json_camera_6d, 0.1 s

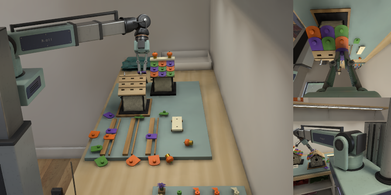R -21 -134 1823, 1 99 -16, 100 -2 -7, 11. Base. Camera 730, -5 -93 -36
{"arm": {"position": [-0.021, -0.134, 1.823], "rotation": [0.077, 0.157, 0.985, 0.997, -0.022, -0.074], "gripper": 0.011}, "base": [0.000, 0.000, 0.000]}

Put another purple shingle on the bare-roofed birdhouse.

{"arm": {"position": [-0.020, -0.129, 1.822], "rotation": [0.075, 0.158, 0.985, 0.997, -0.022, -0.072], "gripper": 0.000}, "base": [0.000, 0.000, 0.000]}
